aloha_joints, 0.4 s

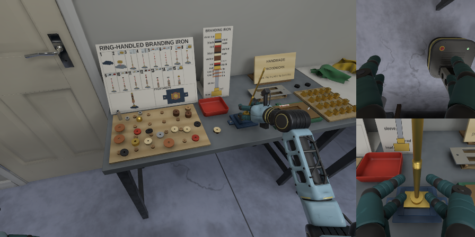R joints 2 27 17 110 35 -60 83, 571 -405 847, 85 1 -53, 1 -100 0, 33, tips 19 -24 131, 19 25 131, -19 24 131, -19 -24 131. L joints 85 114 -105 143 -105 76 -59, 251 369 788, 0 0 -100, 0 -100 0, 112, tips 19 66 131, 19 -66 131, -19 -66 131, -19 66 131. Torso joints 599. Base. Head -12 45. Camera 131 -16 1302, 69 -15 -71, -21 -98 0
[1.477, 1.985, -1.837, 2.502, -1.834, 1.333, -1.027, 1.00, 0.019, 0.066, 0.131, 0.019, -0.066, 0.131, -0.019, -0.066, 0.131, -0.019, 0.066, 0.131, 0.031, 0.464, 0.295, 1.922, 0.605, -1.039, 1.453, 0.30, 0.019, -0.024, 0.131, 0.019, 0.025, 0.131, -0.019, 0.024, 0.131, -0.019, -0.024, 0.131, 0.599, 0.000, 0.000, 0.000, -0.208, 0.784]

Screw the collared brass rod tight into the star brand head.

[1.477, 1.986, -1.837, 2.503, -1.834, 1.333, -1.027, 1.00, 0.019, 0.066, 0.131, 0.019, -0.066, 0.131, -0.019, -0.066, 0.131, -0.019, 0.066, 0.131, 0.027, 0.465, 0.300, 1.920, 0.610, -1.037, 1.450, 0.30, 0.019, -0.025, 0.131, 0.019, 0.025, 0.131, -0.019, 0.025, 0.131, -0.019, -0.024, 0.131, 0.599, 0.000, 0.000, 0.000, -0.207, 0.784]
